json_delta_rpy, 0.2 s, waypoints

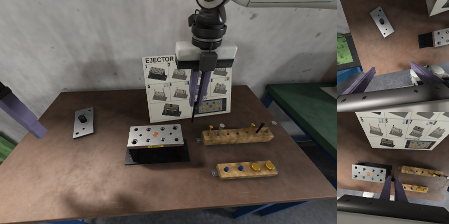R 468 -85 238, 0 0 -100, 6 -100 0, 12. L 346 372 249, 0 0 -100, 0 -100 0, 128. Base. Camera 151 0 506, 71 0 -71, 0 -100 0

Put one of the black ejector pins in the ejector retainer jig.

{"right": {"position": {"x": -5.7, "y": 52.2, "z": 0.4}, "rotation": {"roll": 0.4, "pitch": -0.2, "yaw": 0.0}, "grip": 0.00}, "left": {"position": {"x": 0.0, "y": 0.0, "z": 0.4}, "rotation": {"roll": -0.1, "pitch": 0.0, "yaw": 0.0}}, "base": {"forward": -0.1, "left": 0.0, "turn_left": 0.0}}
